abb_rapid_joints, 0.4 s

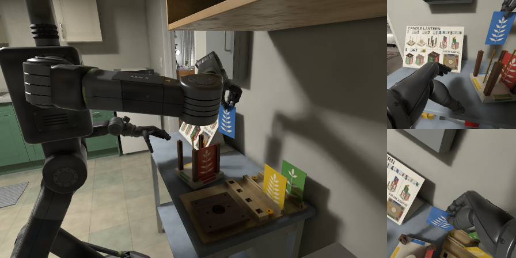R joints 81 29 -75 92 51 -68 62, 585 -51 313, 9 21 -97, 99 8 11, 0, tips 15 38 124, 24 51 125, 6 52 124, -10 43 56, -22 42 51. L joints -30 19 -10 130 -4 -30 61, 340 155 110, 46 -52 -71, -88 -39 -28, 96, tips 15 12 123, 21 -106 124, 4 -106 125, -13 -107 122, -28 -104 102. Torso joints 396. Base. Camera 94 -794 540, 38 86 -35, 91 -42 -2
T_ROB_R: MoveAbsJ [80.7,29.2,-74.7,91.7,51.4,-67.9,62.5], vmax, fine, tool0;
T_ROB_R: g_MoveTo 0.0;
T_ROB_R: Set_thumb [14.7,38.5,123.6];
T_ROB_R: Set_index [23.7,50.9,125.3];
T_ROB_R: Set_middle [5.7,52.1,124.5];
T_ROB_R: Set_ring [-9.9,42.8,55.9];
T_ROB_R: Set_little [-21.9,41.7,50.7];
T_ROB_L: MoveAbsJ [-30.4,19.2,-10.2,130.0,-4.1,-30.5,60.6], vmax, fine, tool0;
T_ROB_L: g_MoveTo 96.0;
T_ROB_L: Set_thumb [15.0,12.0,123.1];
T_ROB_L: Set_index [21.1,-105.7,124.2];
T_ROB_L: Set_middle [4.0,-106.2,125.3];
T_ROB_L: Set_ring [-12.6,-106.9,121.5];
T_ROB_L: Set_little [-28.1,-104.4,102.2];
Set_torso [396.2];
Set_base [0.0,0.0,0.0];

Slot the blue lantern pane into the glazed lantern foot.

T_ROB_R: MoveAbsJ [80.4,29.9,-75.7,104.9,49.6,-73.2,70.3], vmax, fine, tool0;
T_ROB_R: Set_thumb [17.0,53.8,117.7];
T_ROB_R: Set_index [21.8,41.5,121.6];
T_ROB_R: Set_middle [5.4,46.4,121.6];
T_ROB_R: Set_ring [-10.0,43.0,55.8];
T_ROB_R: Set_little [-21.3,41.3,51.0];
Set_base [0.1,0.2,0.0];
